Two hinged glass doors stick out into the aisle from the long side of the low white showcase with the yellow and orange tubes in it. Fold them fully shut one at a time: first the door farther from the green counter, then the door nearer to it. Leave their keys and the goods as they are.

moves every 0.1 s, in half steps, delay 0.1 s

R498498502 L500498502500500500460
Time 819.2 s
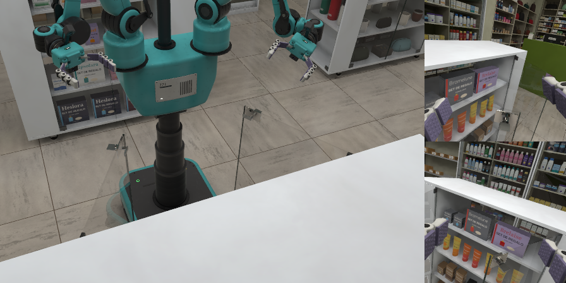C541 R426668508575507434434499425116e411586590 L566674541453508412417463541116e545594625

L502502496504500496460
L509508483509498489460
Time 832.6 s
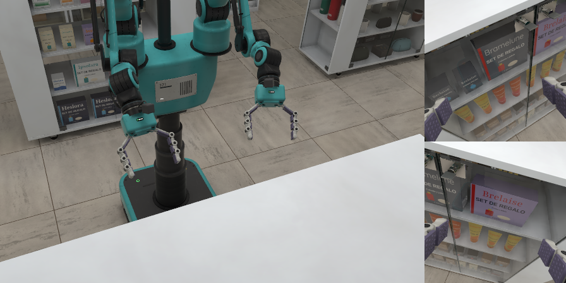C541 R474700449540556427412500452116e435595565 L554700485505556417400500494116e524595603

hold
hold
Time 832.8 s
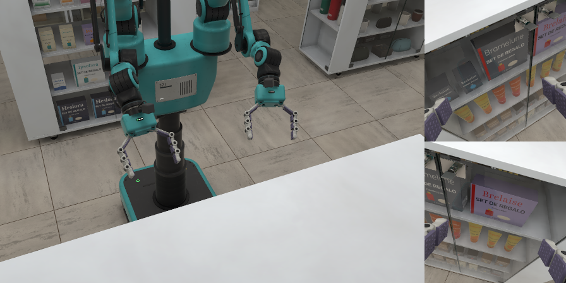C541 R474700449540556427412500452116e435595565 L554700485505556417400500494116e524595603

hold
hold
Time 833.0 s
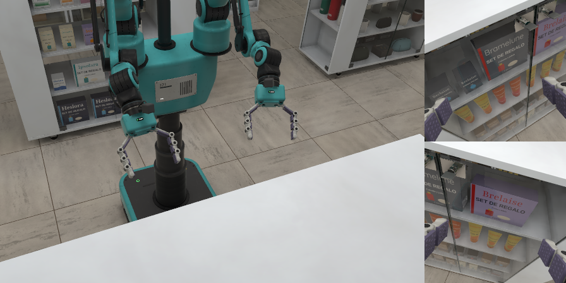C541 R474700449540556427412500452116e435595565 L554700485505556417400500494116e524595603

done
